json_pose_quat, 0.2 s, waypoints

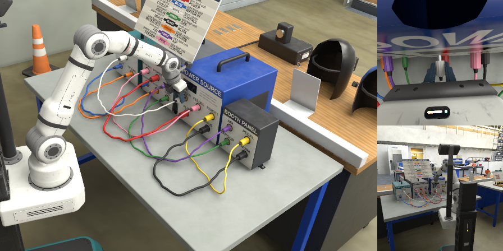R 648 200 141, 35 13 -93, 35 -94 0, 21. Base. Camera 35 -1289 1162, 33 74 -59, 93 -36 7
{"arm": {"position": [0.648, 0.200, 0.141], "rotation": [0.032, -0.967, -0.173, -0.186], "gripper": 0.021}, "base": [0.000, 0.000, 0.000]}

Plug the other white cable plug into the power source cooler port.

{"arm": {"position": [0.660, 0.204, 0.141], "rotation": [0.033, -0.966, -0.174, -0.189], "gripper": 0.000}}
